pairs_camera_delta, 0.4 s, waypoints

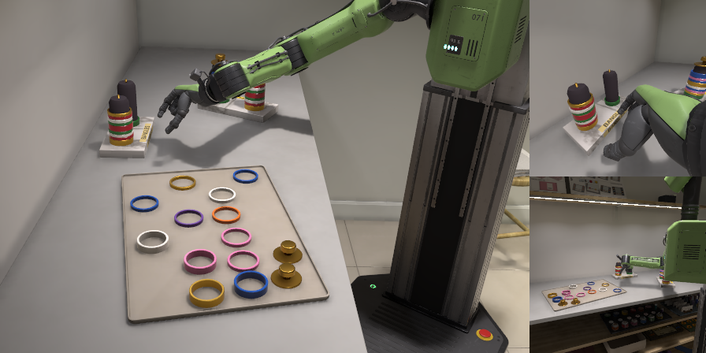R -249 -140 1449, -64 74 22, -37 -54 75, 44, tips 15 6 124, 15 87 125, 6 43 74, -10 40 66. Base. Camera 1450, 5 -88 -47

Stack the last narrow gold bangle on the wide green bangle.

position x=+68 y=+58 z=-99 rotation rx=-4.1 ry=-24.6 rz=-13.4 grip=+1 thumb thumb_x=+0 thumb_y=+0 thumb_z=+0 index index_x=+0 index_y=+0 index_z=+0 middle middle_x=+0 middle_y=+0 middle_z=+0 ring ring_x=+0 ring_y=+0 ring_z=+0 | base forward=+0 left=+0 turn_left=+0.0
